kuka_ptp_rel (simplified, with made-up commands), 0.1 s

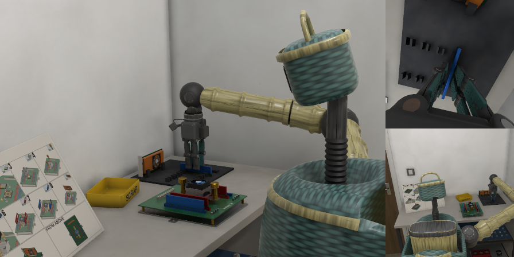R joints 115 65 75 84 -80 -99 -165, 765 -563 48, 0 0 -100, 6 -100 0, 19. Torso joints 404. Base. Camera -400 1155 642, 55 -81 -22, -83 -56 -3

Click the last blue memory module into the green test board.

PTP_REL {A1 0.00, A2 0.02, A3 -0.01, A4 0.07, A5 0.00, A6 0.02, A7 0.04}
